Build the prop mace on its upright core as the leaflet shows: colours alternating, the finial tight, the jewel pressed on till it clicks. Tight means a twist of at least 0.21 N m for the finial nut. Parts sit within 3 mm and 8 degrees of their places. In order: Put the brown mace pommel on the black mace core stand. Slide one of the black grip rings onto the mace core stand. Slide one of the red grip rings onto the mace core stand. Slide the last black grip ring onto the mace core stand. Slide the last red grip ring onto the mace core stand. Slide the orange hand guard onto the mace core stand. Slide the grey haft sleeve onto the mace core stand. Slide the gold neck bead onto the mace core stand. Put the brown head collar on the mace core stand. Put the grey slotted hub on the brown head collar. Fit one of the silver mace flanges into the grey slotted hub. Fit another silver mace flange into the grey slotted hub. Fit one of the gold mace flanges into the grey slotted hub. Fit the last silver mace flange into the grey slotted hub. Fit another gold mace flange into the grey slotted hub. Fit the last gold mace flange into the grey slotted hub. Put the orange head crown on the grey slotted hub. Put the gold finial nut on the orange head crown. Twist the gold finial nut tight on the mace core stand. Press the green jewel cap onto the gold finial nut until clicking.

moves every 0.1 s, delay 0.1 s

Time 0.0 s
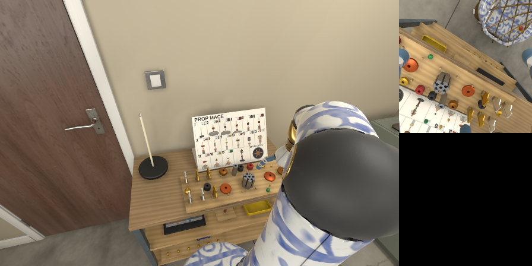C539 R569628344500600500404500472142t500418647i571541647m429541647e534535277 E485539

hold
R500498500
R500492500e500492500
R500484500e500483500
R500478500e500478500
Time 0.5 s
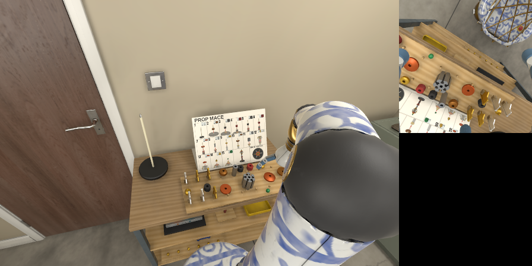C539 R569627344500600500404500472142t500418647i571541647m429541647e534537277 E485539

R500474500e500478498
R500474500e500479498
R500478500e500480500
R500480500e500480501
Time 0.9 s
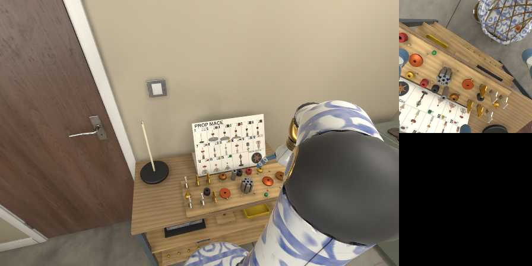C539 R569626344500600500404500472142t500418647i571541647m429541647e534537276 E485539

R500480500e500480500
R500480500e500480500
R500480500e500480500
R500481500e500479501
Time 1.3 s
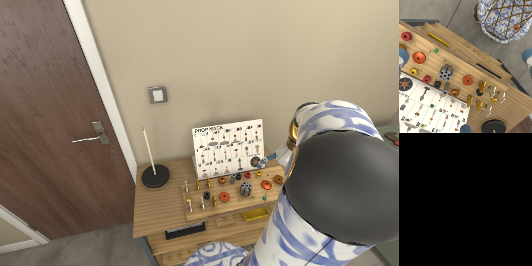C539 R569626344500600500404500472142t500418647i571541647m429541647e534536276 E485539

R500483500e500479502
R500488500e500482503
hold
hold
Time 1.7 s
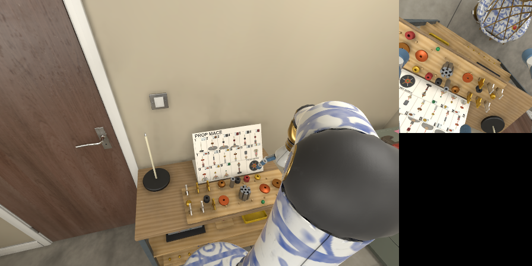C539 R569628344500600500404500472142t500418647i571541647m429541647e534536277 E485539

hold
hold
hold
B501501500
B506508499
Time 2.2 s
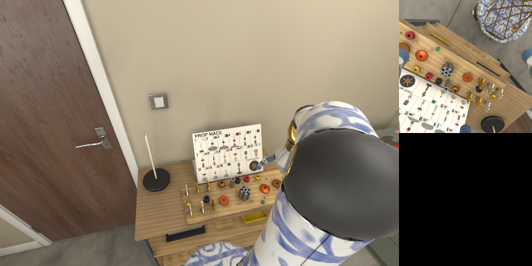C539 R569628344500600500404500472142t500418647i571541647m429541647e534535277 E485539

B514520496
B522531494
B528539493
B532545492
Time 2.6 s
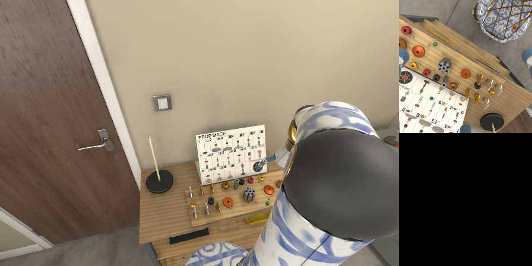C539 R569628344500600500404500472142t500418647i571541647m429541647e534535277 E485539

B534547491
B534546491
B530542493
B523533494
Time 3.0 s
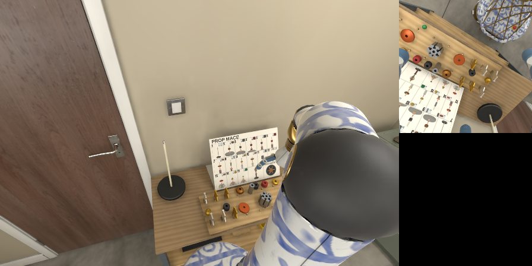C539 R569628344500600500404500472142t500418647i571541647m429541647e534535277 E485539

B516523496
B508511498
hold
hold
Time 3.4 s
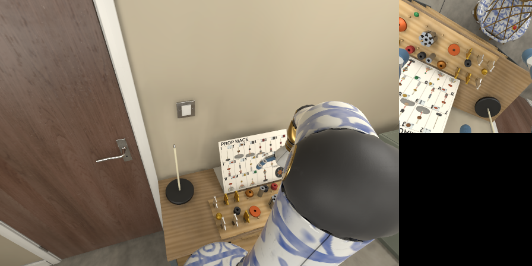C539 R569628343500600500404500472142t500418647i571541647m429541647e534535276 E485539

hold
hold
E494506
E478526
